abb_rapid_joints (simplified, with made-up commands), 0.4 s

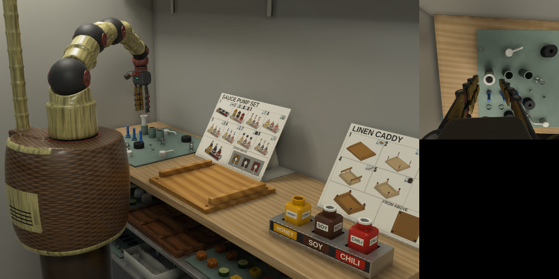R joints -27 61 14 37 -1 67 40, 774 379 148, 2 -1 -100, -22 -98 1, 52. Torso joints 342. Base. Camera -969 -1260 664, 78 56 -28, 58 -82 0
MoveAbsJ [-27.3,61.2,13.9,36.8,-1.2,66.9,40.2], v10, fine, tool0;
g_MoveTo 52.4;
Set_torso [341.6];
Set_base [0.0,0.0,0.0];

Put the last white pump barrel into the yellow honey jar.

MoveAbsJ [-27.0,62.5,13.8,36.2,-0.5,66.8,39.6], v30, fine, tool0;
Set_base [0.0,0.1,0.0];
